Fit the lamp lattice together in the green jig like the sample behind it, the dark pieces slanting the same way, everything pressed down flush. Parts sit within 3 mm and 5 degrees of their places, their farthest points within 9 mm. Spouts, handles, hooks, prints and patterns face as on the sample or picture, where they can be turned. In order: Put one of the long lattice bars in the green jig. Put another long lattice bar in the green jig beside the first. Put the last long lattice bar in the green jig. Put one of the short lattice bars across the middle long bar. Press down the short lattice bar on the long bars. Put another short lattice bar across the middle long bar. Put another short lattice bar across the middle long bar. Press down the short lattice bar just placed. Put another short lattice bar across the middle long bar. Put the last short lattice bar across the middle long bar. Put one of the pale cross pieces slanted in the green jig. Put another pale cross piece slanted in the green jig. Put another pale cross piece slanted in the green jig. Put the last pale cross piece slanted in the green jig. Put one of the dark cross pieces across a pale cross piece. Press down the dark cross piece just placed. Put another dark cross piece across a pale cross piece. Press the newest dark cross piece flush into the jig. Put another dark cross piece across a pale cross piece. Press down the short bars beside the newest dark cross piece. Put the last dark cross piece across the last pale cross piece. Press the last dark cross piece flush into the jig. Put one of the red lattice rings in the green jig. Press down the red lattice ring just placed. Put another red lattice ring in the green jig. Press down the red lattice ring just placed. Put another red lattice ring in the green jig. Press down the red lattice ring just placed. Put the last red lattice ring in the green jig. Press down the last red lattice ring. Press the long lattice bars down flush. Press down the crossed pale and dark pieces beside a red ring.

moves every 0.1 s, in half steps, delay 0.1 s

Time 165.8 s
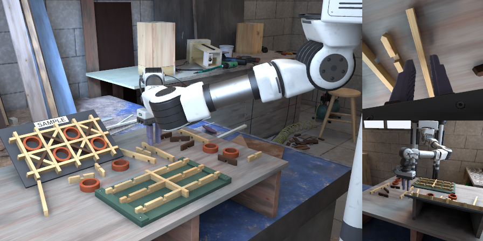C518 R473627554500600499577501564022e490567465

hold
hold
R500512498
R500522498
R500524500
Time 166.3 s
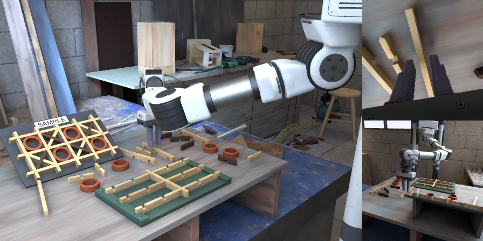C518 R474628554499600500577500564022e490568465

R500518500
R500510500
hold
hold
R500500500500500500478
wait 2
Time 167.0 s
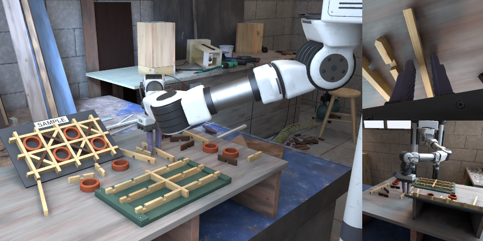C518 R474631554499600500577501564022e491570465

hold
hold
hold
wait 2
R500476500
R503452496
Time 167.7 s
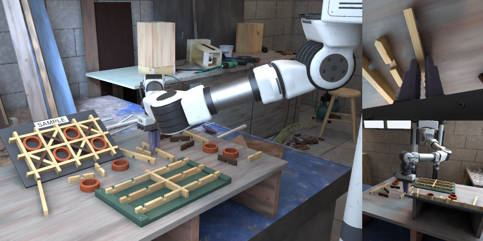C518 R474631554499600500577501564008e491570465

R520440475e494490473
R540446447e496498447
R557464426500498498500
R565480415498496498500
R572494409
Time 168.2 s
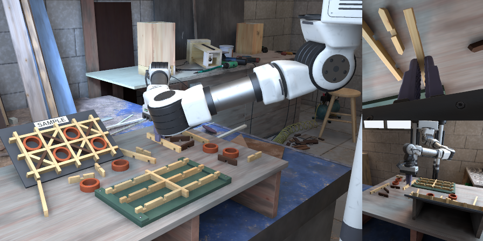C518 R482619543499600501576500565008e490569450

R572500409498498500500e515504413
R572504407498496500500e515490411
R570506409498496498500e519490412
R564510418e525504423
R553514431498498498500
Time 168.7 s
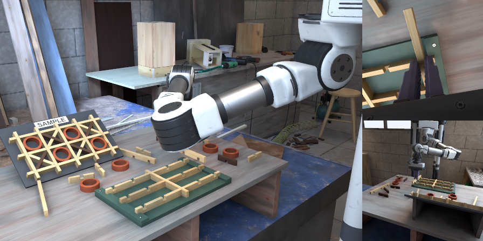C518 R498619522499600500574501567008e493568432

R535518455
R520518477
R509512491
R503506496
hold
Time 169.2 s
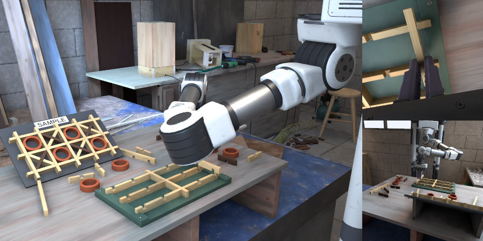C518 R506622512500600500574501567008e498570422

hold
R500504502500498500500
R498510502
R500514500
R500516500
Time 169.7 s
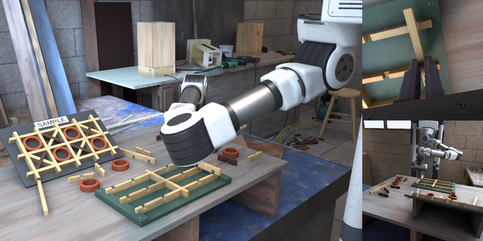C518 R506624512500600500573501568008e498571423

R500516500
R500520500
R500524500
R500524500
R500530500
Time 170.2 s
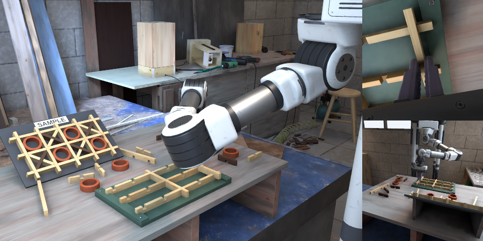C518 R506627512500600499573500568008e499572422

R500532500
R500526500
hold
hold
R500514500
R500504500498500500512
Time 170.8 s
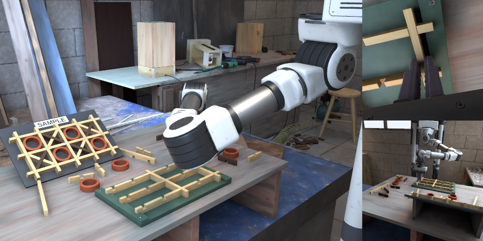C518 R506628512499600500573500568008e499573422

R500500500
hold
hold
hold
hold
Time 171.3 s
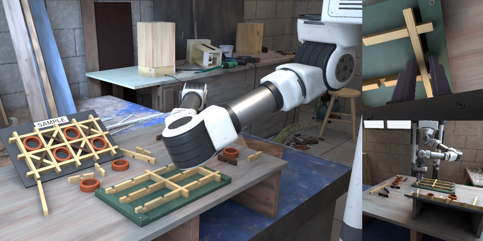C518 R506628512499600500573501568020e499572422

R500486500
R499470506
R501464533e483496534
R500470567500502500503
R502482597500504498500
R500490613500504500500
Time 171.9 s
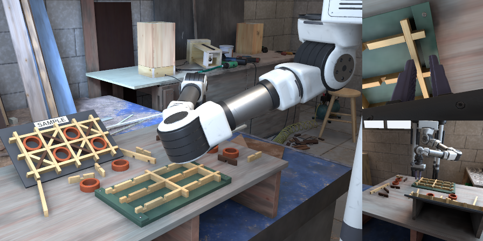C518 R506622519499600500573501568020e495571429

R501498619
R500500621502504500500
R500500621502504500500
R500500621502504500500
R500500621e511492617
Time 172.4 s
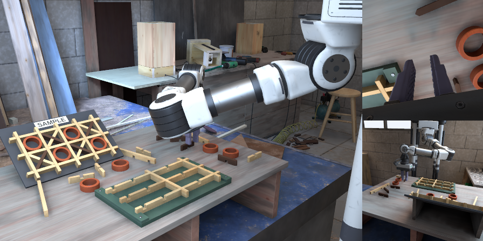C518 R506621548500600499576500565023e490569460

R500500623502504500500e519490618
R500502621
R499504619502504502500
R498512609
R499520593502502500500
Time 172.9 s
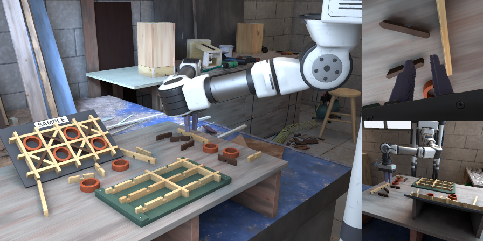C518 R506622578500600499577500563023e495565489

R497526560502502500500
R498526530
R497518508
hold
R498500500
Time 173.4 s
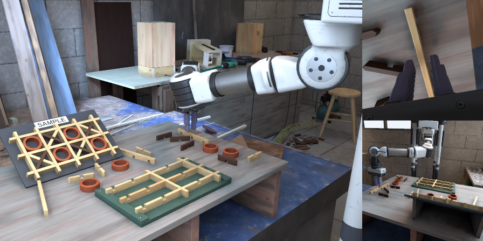C518 R506627592500600499578500562023e501565502

hold
R498502500
R498516500
R498528500
R500530500
R500524500
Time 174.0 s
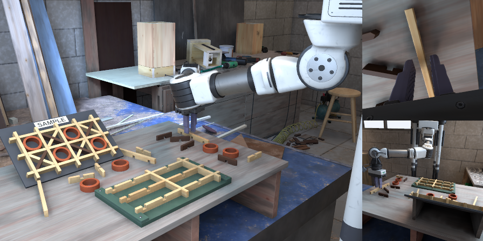C518 R506630592500600500578500562023e501566502

R500514498
hold
hold
R500500500500500500477
hold
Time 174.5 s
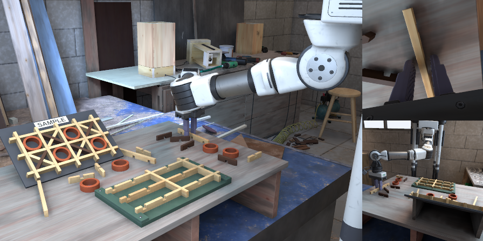C518 R506633592500600500578500562023e502567502

hold
hold
hold
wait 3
R500476500
R499452496
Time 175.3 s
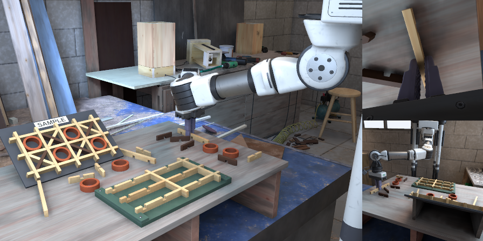C518 R506632592500600500578500562008e502567502

R495440467
R492446432500498500500
R486464401e457506405
R484482387498498500500e463516394
R485496381498498500500e470520386
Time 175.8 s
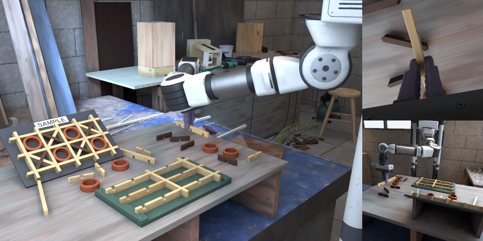C518 R503620575499600501578500563008e493565485

R483500380498496500500e478518386
R485502381
R485502379498496498500
R485502379
R483502380
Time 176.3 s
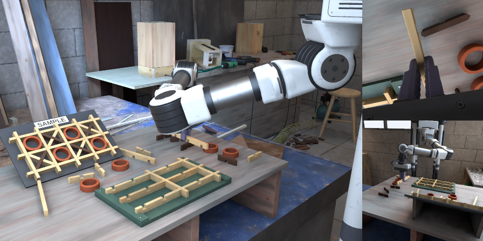C518 R500620548499600501576500565008e490568461

R483502380498498500500
R485502381498496500500e524504380
R485502381e533506382
R485504383498498500500
R485508393498498500500
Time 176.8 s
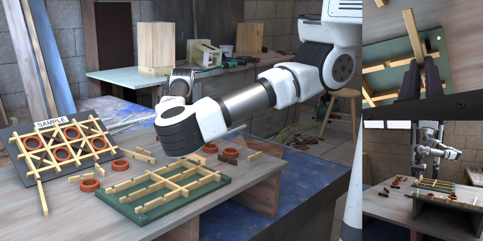C518 R496620515499600500574500567008e497569424

R489512409
R493518440498498498500
R496520469
R498514488500498500500
hold
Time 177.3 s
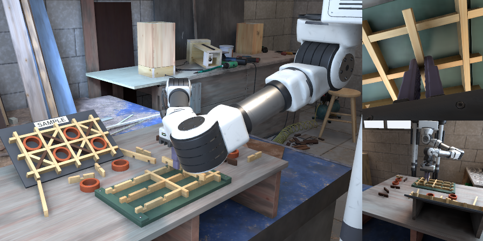C518 R494624501500600500573500568008e504569411

hold
hold
R500504502
R500508502
R500512500
R500514500
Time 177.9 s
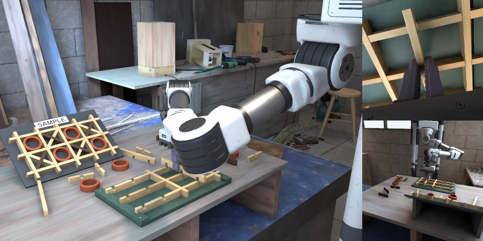C518 R494625501500600500573500568008e504570411

R500516500
R500520500
R500524500
R500528500
R500532500
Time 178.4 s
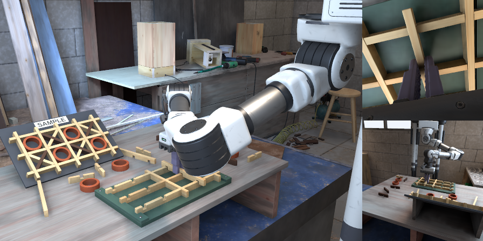C518 R494628501500600500573500568008e504571411

R500536500e510520497
R500532500e513520494
hold
hold
hold
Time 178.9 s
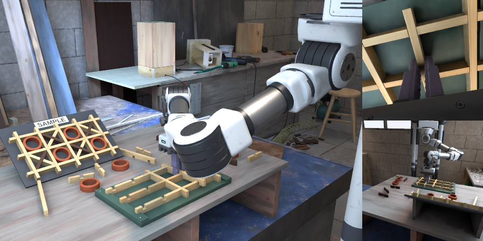C518 R494629501500600499573500568008e504572412

R500516500
R500504500502500502511
R500502500
R500500500
hold
hold
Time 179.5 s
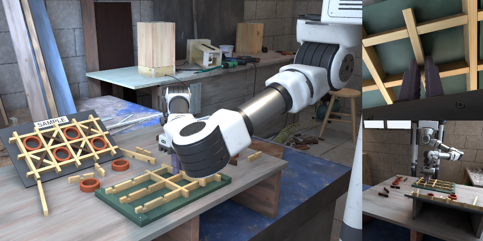C518 R494629501500600499573500568019e504572411

hold
hold
hold
R500486500
R504472499
R520470487
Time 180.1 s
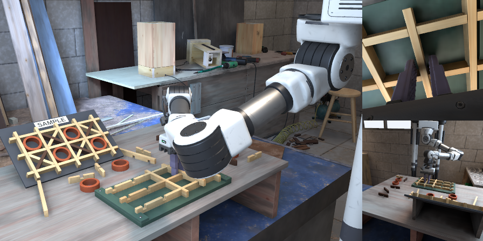C518 R494628501499600500573500568019e505571411

R539480471
R554490459e530502460
R561494458e534506459
R549498467
R534502477
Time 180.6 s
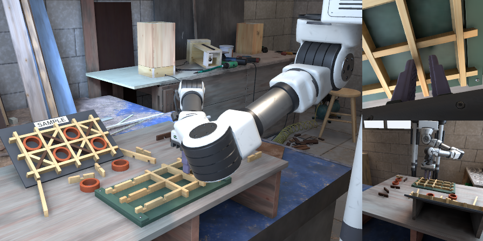C518 R504623494499600500573501568019e509570404

R516508488
R505516497
R498520500
R498522500
R500518500
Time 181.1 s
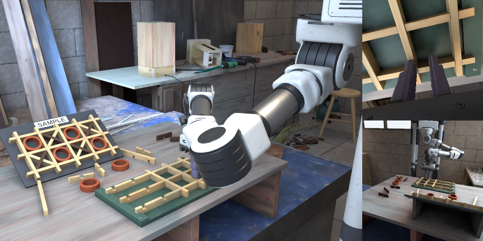C518 R508625491499600500573501568019e512571401

R500520500
R500526500
R500530500
hold
R500530500
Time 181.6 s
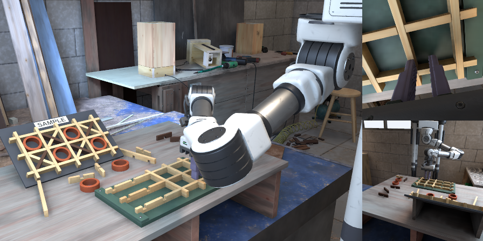C518 R508626491498600500573502568019e512571401

hold
hold
R500502500
R495478505e498498502
R471462530503498496500e476496529
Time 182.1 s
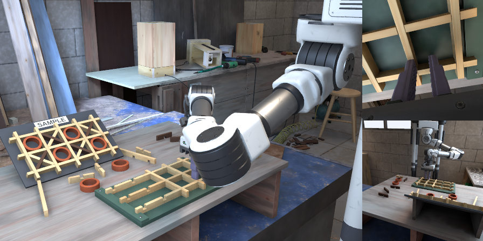C518 R508625491499600499573501568019e511570401

R445460559502494498503e453494560
R424476580500490500500e440492580
R417490585500488500500e445494587
R417498587500490500500e451496588
R417500587502490500500
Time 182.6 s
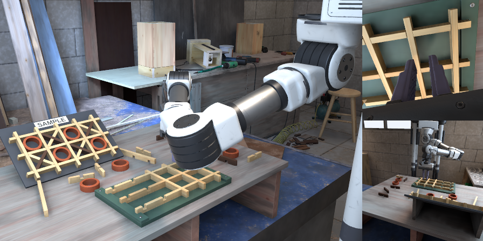C518 R490619509500600499568500574019e499569420

R417500587502490502500
R417500587502488502500
R417502587500488502500
R419508585502490502500
R426520574502492502500
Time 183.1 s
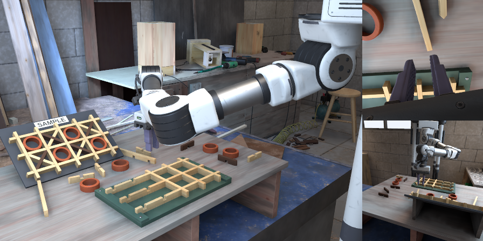C518 R469620531500600499560500580022e490565443

R439530560502492502500
R462532537
R483530518
R495520503
hold
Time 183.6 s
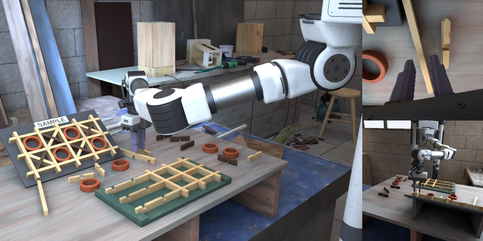C518 R461627539500600500558500582022e489566454

hold
hold
R500514500
R498528500
R498532500
R500524498
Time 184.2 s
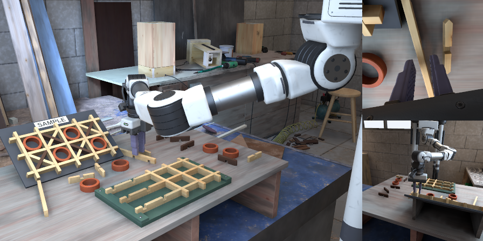C518 R461630539499600500558500582022e489567454

hold
R500504500
hold
R500500500500500500478
hold
hold
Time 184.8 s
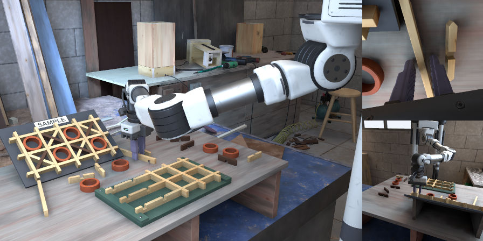C518 R461633539500600500558500582022e490569454

hold
hold
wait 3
R500476500e498496500
R500448500
R500422500
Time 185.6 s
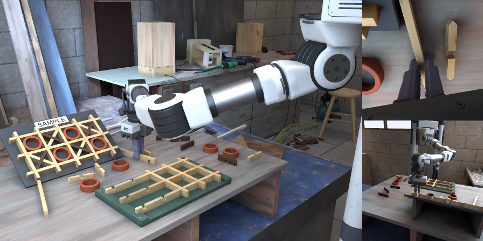C518 R461630539499600500558500582008e489567453

R501414494
R507422467500502500500
R516438434500506500500
R522462406498508498500
R524482394498510498500
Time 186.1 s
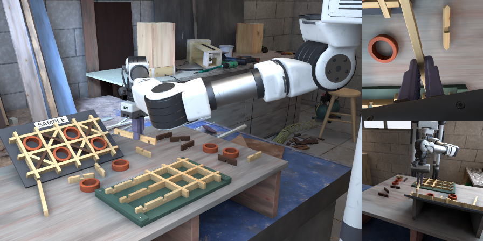C518 R462613533499600500559500581008e488561446

R524496390498510498500e531514397
R526500389498510500500
R526502389500510500500
R525502386500510498500
R524504388500510498500
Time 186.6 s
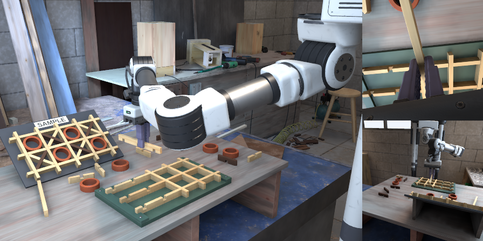C518 R469610503499600500566501575008e499563415

R526508391498510498500
R526518393498510500500
R523528398498510500500
R517546426e563524443
R509560455500504498500
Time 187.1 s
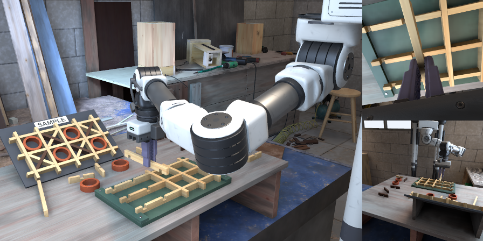C518 R475613478499600500572501569008e513563396

R505556481
R501536492
R500518498
hold
hold
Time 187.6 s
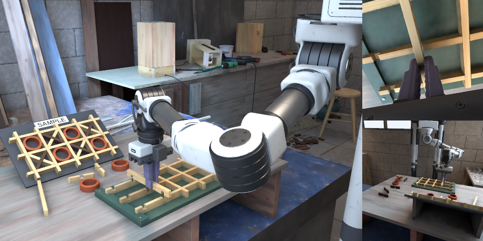C518 R476624472500600500573500568008e520569393

hold
R498502502
R498508500
R500514500
R500516500
R500516500
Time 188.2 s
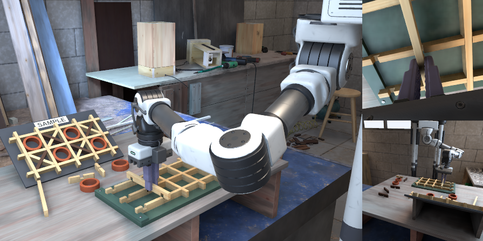C518 R476626472499600501573500568008e520569393

R500520500
R500522500
R500526500498500500500
R500532500
R500540500
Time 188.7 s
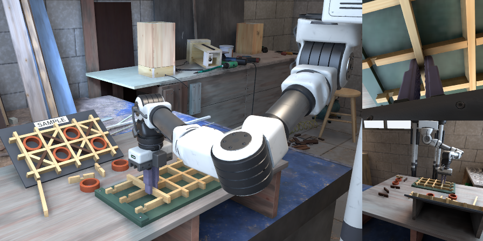C518 R476629472499600500573501568008e520570393

hold
hold
R500514500
R500504500500498500511
R500500500
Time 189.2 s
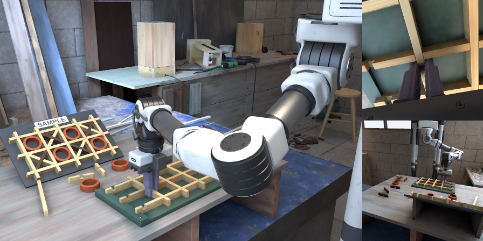C518 R476630472499600500573501568008e520570393

hold
hold
hold
hold
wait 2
R500480500e500500500
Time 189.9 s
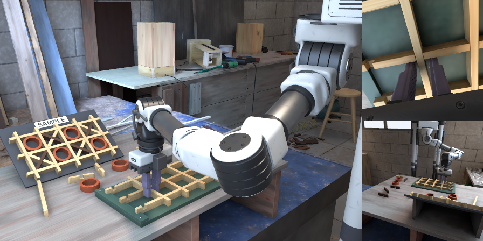C518 R476630472499600500573501569019e520570393

R496460499500502500500
R465456501500506500500
R429466504500510498503
R400480506500512500500
R392490504500514500500
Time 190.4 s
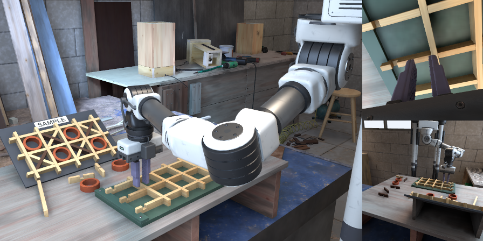C518 R464621473500600500577500564022e513565397

R390494504500514500500
R388498504500514502500
R386500506500514502500
R386500506500514502500
R386498506500514502500
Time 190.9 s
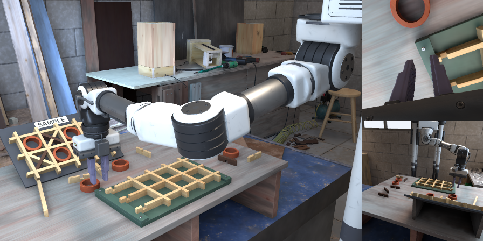C518 R436621474501600500584500554022e500559411

R386498504500514502500
R386502504500514502500
R388508504500514502500
R400514504499512504500
R419522504499510504500
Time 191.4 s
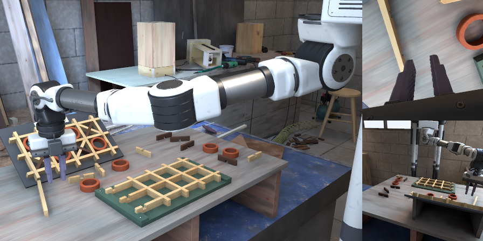C518 R411622474501600500589499545022e491555429

R449526501
R476524500500504502500
R492516497
hold
hold
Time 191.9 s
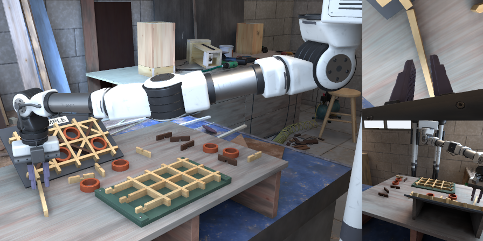C518 R402627475500600500591500541022e487555446

R500502500
hold
hold
R500512500
R502522502
R502524502
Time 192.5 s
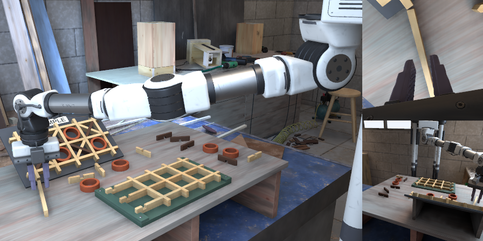C518 R402628475500600500591500541022e487556446

R500516500
R500508500
R500504500
hold
R500500500500500500478
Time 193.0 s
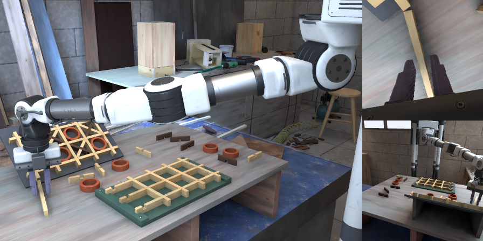C518 R402631475500600500591500541022e487557447

hold
hold
hold
hold
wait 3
R500476500
